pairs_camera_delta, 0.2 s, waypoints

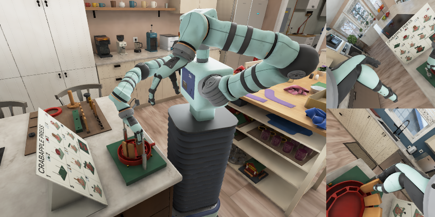R -108 138 763, 3 86 51, 59 40 -70, 5, tips 13 31 105, 18 49 105, 4 48 105. L 6 -38 519, -1 87 49, 78 -31 55, 81, tips 13 10 103, 18 -89 104, 3 -90 105. Base. Camera 644, 1 -87 -49

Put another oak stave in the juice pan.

R: position x=-2 y=+1 z=+3 rotation rx=-1.0 ry=-1.1 rz=+1.9 grip=-5 thumb thumb_x=+0 thumb_y=+19 thumb_z=-7 index index_x=-1 index_y=-9 index_z=-3 middle middle_x=+0 middle_y=-7 middle_z=-4 | L: position x=+0 y=+0 z=+0 | base forward=+0 left=+0 turn_left=+0.0
